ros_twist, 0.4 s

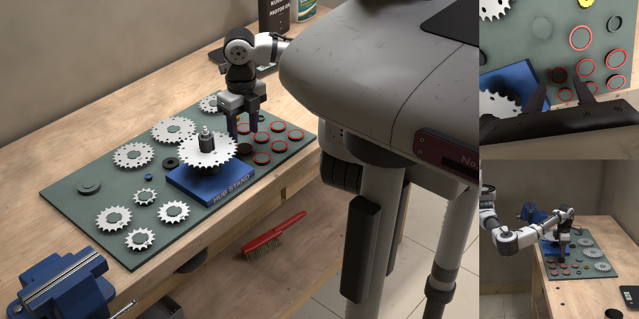R 636 -126 68, 0 1 -100, -8 -100 -1, 52. Base. Camera -149 628 840, 57 -54 -62, -71 -70 -6

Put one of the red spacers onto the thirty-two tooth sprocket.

twist: {linear: {x: 0.001, y: 0.000, z: -0.019}, angular: {x: -0.01, y: 0.00, z: 0.00}}
gripper: {position: 0.052}
cmd_vel: {linear: {x: 0.000, y: 0.000}, angular: {z: 0.000}}
